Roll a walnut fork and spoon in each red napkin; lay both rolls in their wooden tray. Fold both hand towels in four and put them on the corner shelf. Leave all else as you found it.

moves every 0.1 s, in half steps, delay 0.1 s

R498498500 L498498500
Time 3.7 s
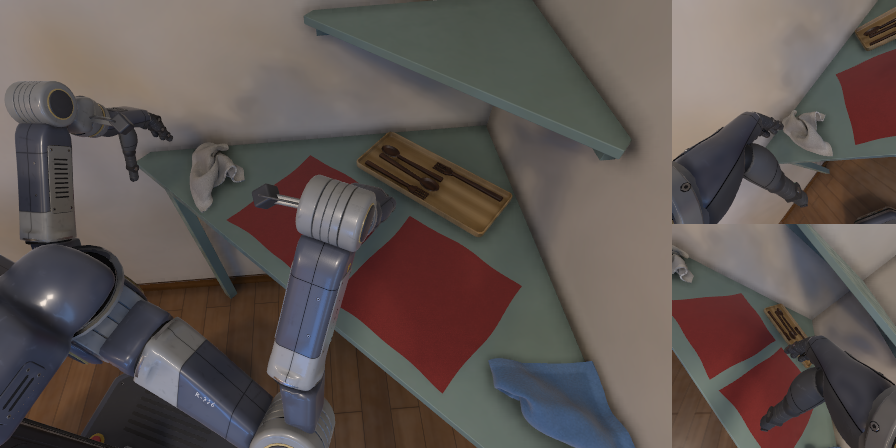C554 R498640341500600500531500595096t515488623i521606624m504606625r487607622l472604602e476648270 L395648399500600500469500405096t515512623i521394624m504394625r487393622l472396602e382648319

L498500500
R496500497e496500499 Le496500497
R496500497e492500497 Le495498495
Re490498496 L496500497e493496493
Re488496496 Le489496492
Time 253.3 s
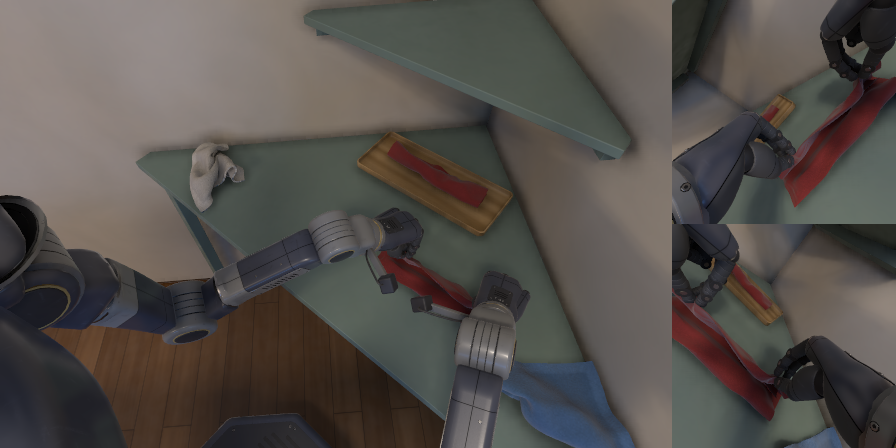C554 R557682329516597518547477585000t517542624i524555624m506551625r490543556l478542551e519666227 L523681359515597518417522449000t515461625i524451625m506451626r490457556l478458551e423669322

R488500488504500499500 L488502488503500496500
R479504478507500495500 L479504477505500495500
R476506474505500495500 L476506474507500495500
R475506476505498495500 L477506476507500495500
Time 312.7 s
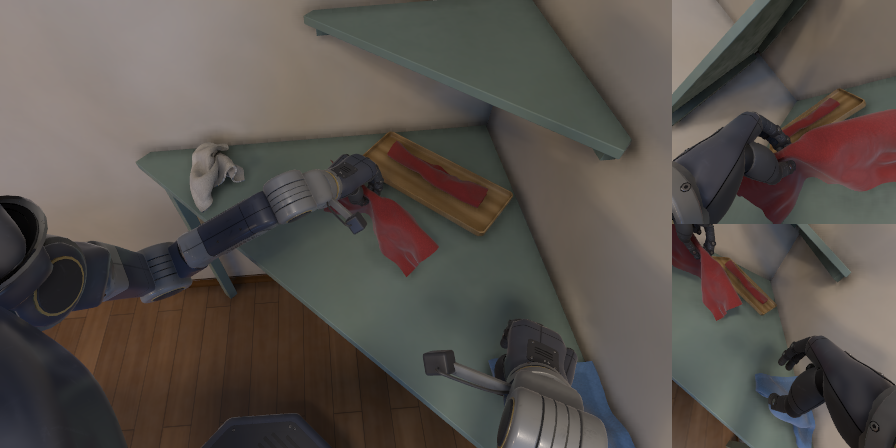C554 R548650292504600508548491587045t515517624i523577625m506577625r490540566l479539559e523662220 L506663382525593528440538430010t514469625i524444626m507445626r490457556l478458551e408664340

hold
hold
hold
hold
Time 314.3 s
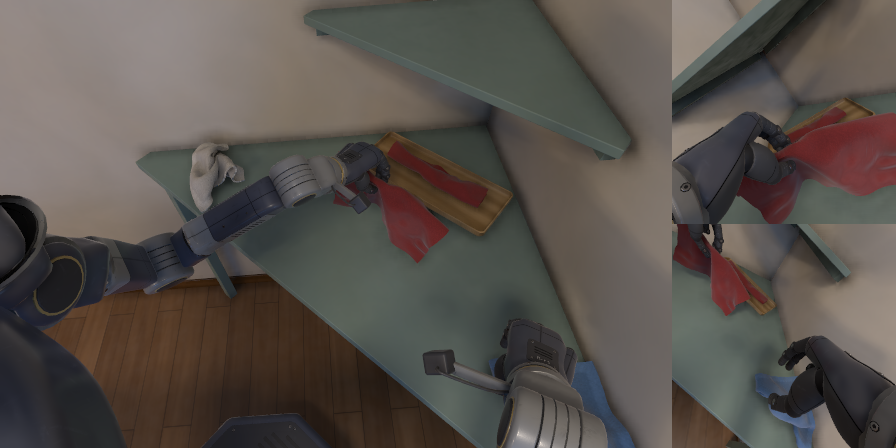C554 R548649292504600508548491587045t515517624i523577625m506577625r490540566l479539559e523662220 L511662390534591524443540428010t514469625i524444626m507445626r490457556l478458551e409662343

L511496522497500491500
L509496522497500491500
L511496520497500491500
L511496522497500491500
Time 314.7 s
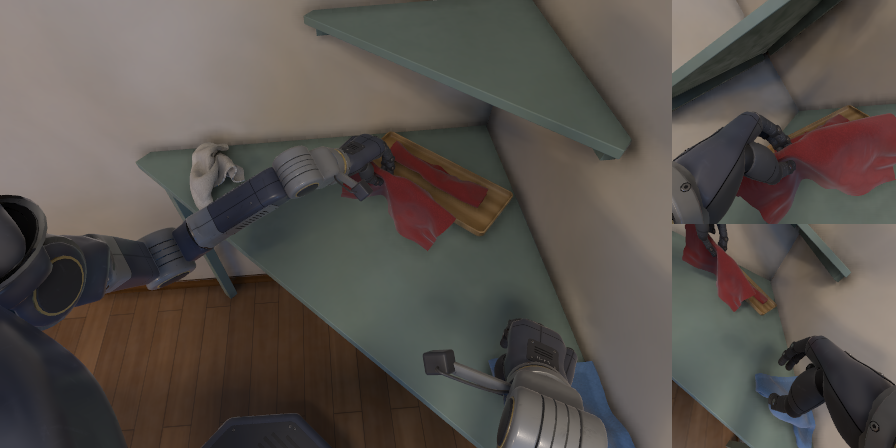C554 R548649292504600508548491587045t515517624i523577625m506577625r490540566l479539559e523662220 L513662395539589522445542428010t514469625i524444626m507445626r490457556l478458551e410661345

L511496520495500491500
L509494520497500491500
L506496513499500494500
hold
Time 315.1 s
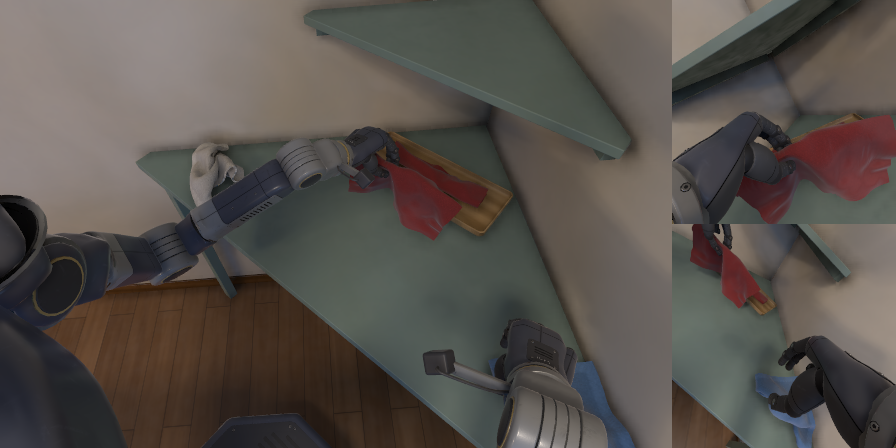C554 R548650292504600508548491587045t515517624i523577625m506577625r490540566l479539559e523662220 L516661399544587520448543426010t514469625i524444626m507445626r490457556l478458551e411659346

hold
L496498497
hold
B503500500
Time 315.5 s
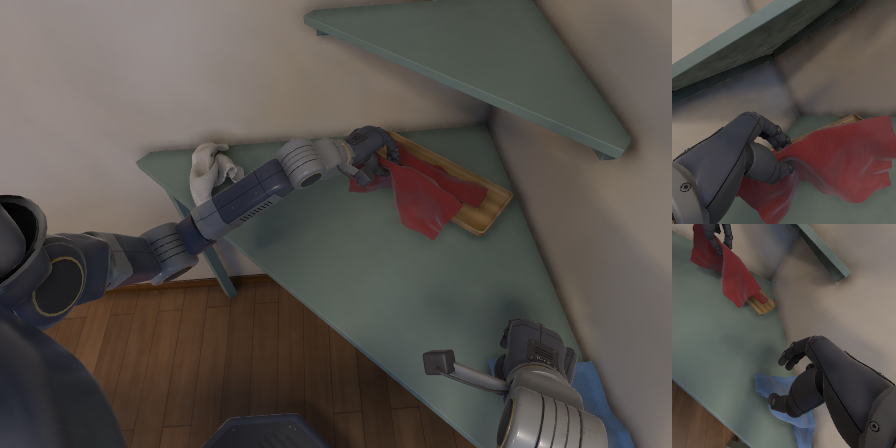C554 R548649292504600508548491587045t515517624i523577625m506577625r490540566l479539559e523662220 L516661399545587520448543426010t514469625i524444626m507445626r490457556l478458551e411659346

B512500501
B526500502
B537500502
B543501502
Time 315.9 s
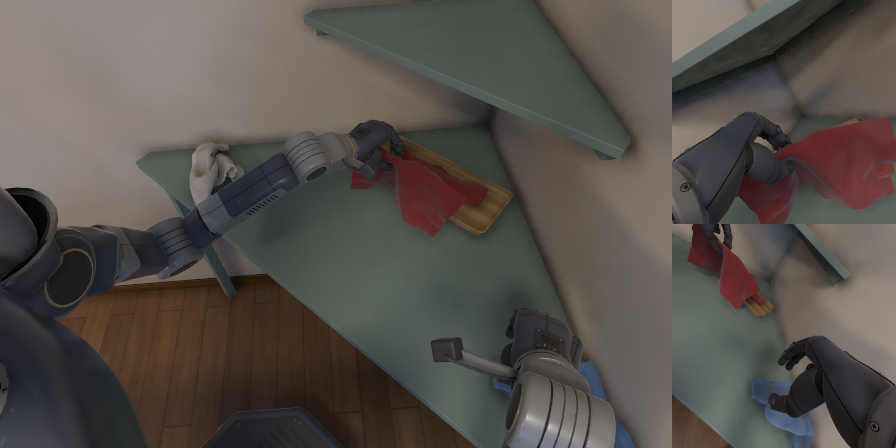C554 R552649297504600508548491587045t515517624i523577625m506577625r490540566l479539559e527662224 L520660404545587520448544426010t514469625i524444626m507445626r490457556l478458551e414659350

B542501502
B536500502
B524500502
hold
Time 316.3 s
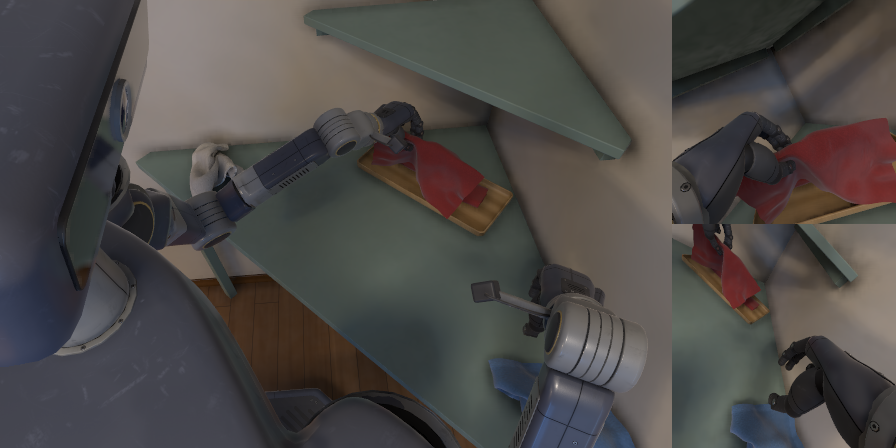C554 R564650312503600507548492588045t515517624i523577625m506577625r490540566l479539559e539662238 L531662419544587520449543426010t514469625i524444626m507445626r490457556l478458551e425659364

hold
hold
hold
hold
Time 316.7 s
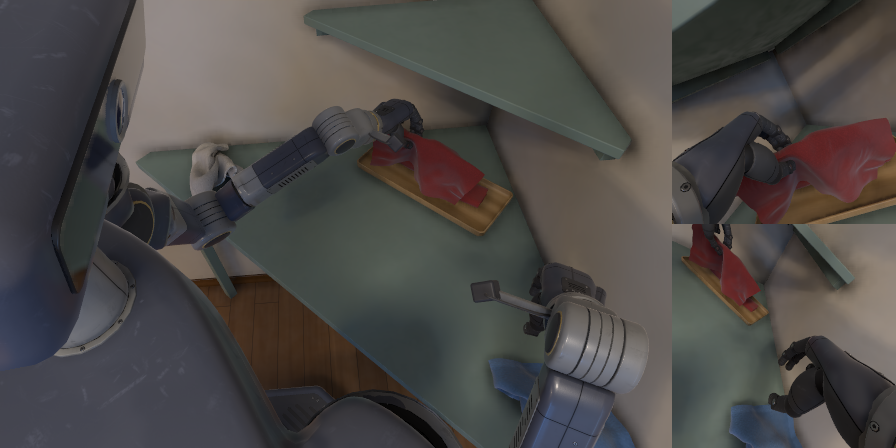C554 R564649312504600508548491587045t515517624i523577625m506577625r490540566l479539559e540662240 L531660419545587520449544426010t514469625i524444626m507445626r490457556l478458551e426660365

hold
hold
hold
hold
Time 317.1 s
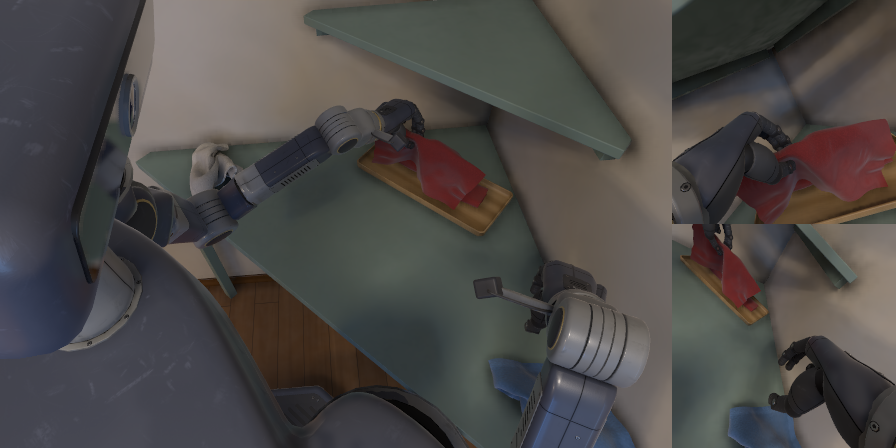C554 R565650313504600508547491588045t515517624i523577625m506577625r490540566l479539559e540662240 L532661420545587520449543426010t514469625i524444626m507445626r490457556l478458551e427659365

hold
hold
hold
hold
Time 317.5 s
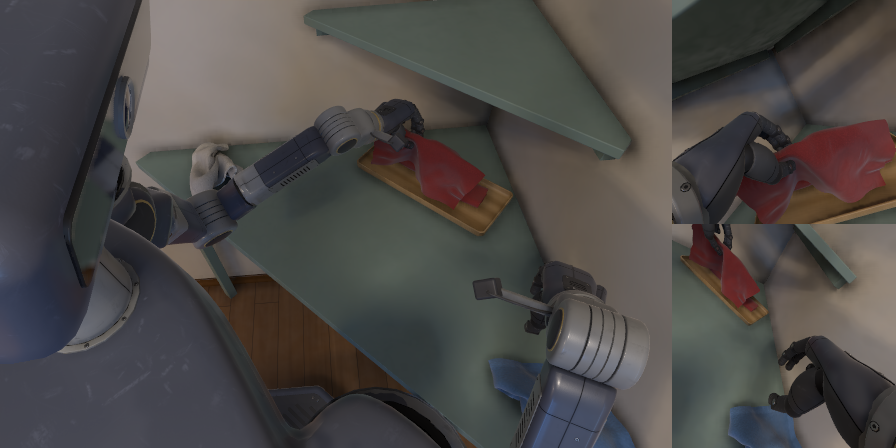C554 R564650313504600508548491588045t515517624i523577625m506577625r490540566l479539559e540662240 L531661420545587520449543426010t514469625i524444626m507445626r490457556l478458551e427659365

hold
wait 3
L507488505502500498500
L516478513503500496500
L520476515503500496500
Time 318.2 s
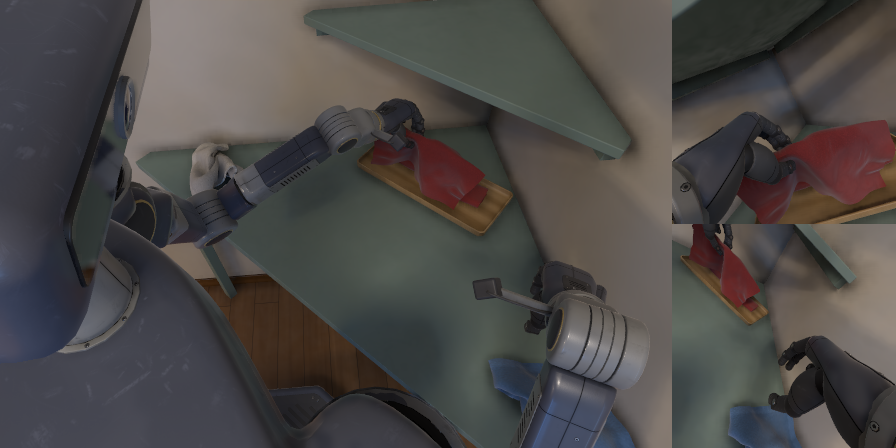C554 R564649313504600508548491588045t515517624i523577625m506577625r490540566l479539559e540662240 L532661420545587520449543426010t514469625i524444626m507445626r490457556l478458551e427659366

L522478514505500497500
L520484513505500497500
L518490515503500496500
L520494517
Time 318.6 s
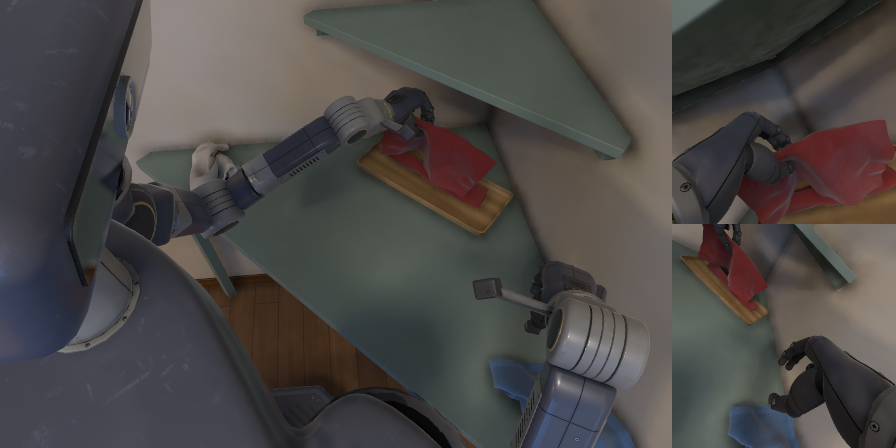C554 R564650313504600508548491588045t515517624i523577625m506577625r490540566l479539559e540662240 L537656424547585523450547427010t514469625i524444626m507445626r490457556l478458551e431656369

L522496518
L521500520
L521500522
L521500520
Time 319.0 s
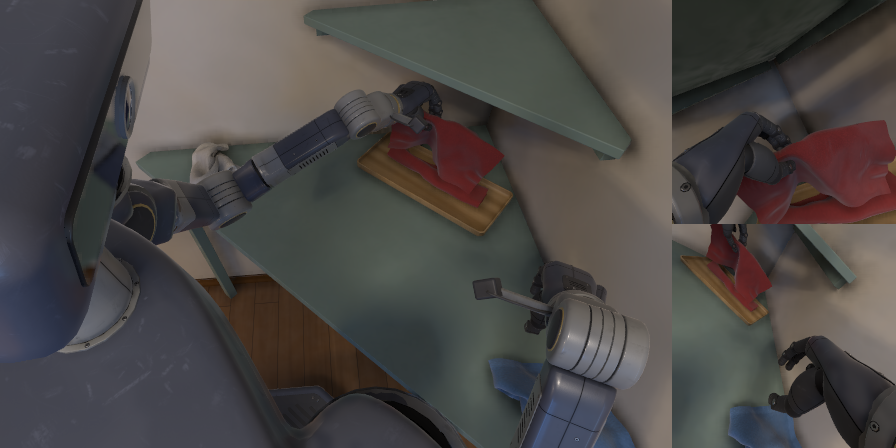C554 R564649313504600508548491588045t515517624i523577625m506577625r490540566l479539559e540662240 L542656428548585523450548427010t514469625i524444626m507445626r490457556l478458551e435652372

L518500517
L513500510
L507502507
L504504503497500504500
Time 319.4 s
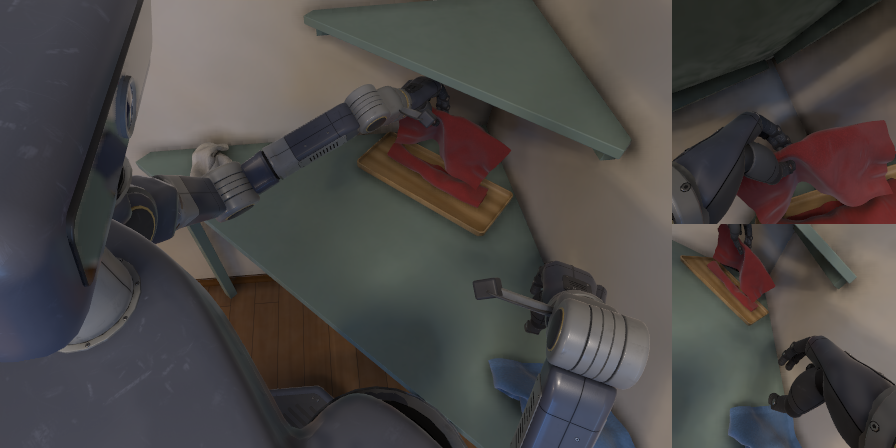C554 R564650313504600508548491588045t515517624i523577625m506577625r490540566l479539559e540662240 L546656432548585523450548427010t514469625i524444626m507445626r490457556l478458551e438649374

L498508498493500507500
L497512495493500507500
L495518495491500507500
L493522495491500507500e501490508
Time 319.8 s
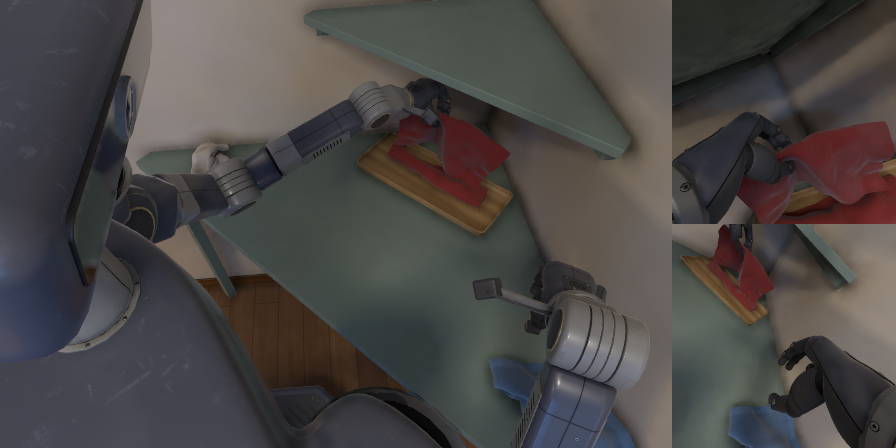C554 R564649313504600508548491588045t515517624i523577625m506577625r490540566l479539559e540662240 L547658432544587520449543426010t514469625i524444626m507445626r490457556l478458551e440648375

L493524495491500509500
L491524494491500509500
L493524491491500507500
L491524491491500509500
